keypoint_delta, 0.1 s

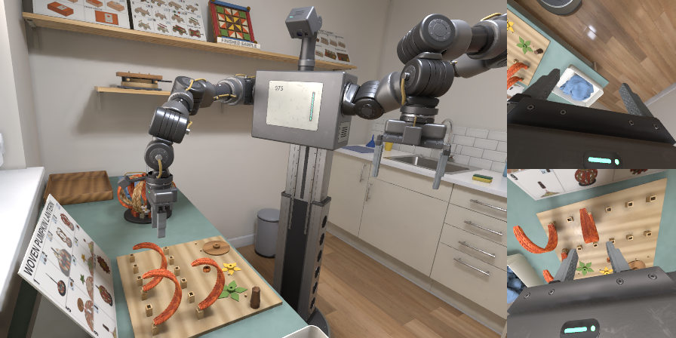R -235 376 723, -2 100 -2, -51 0 86, 53. L 345 155 610, 0 100 0, 84 0 -55, 110. Base. Camera 598, 2 25 97, 100 -7 0

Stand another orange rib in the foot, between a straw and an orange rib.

R500523500 L500500500501500500501500500 B500500500
